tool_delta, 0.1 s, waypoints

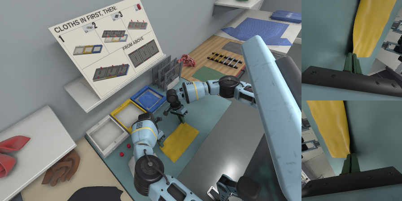R 143 797 478, 34 88 -33, -63 47 62, 3. L -8 794 320, 34 88 -34, 64 -48 -60, 2. Base. Camera 821, -7 76 65, 100 9 0

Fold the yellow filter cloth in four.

R500500500498500500513 L500500501500500500514 B501500500
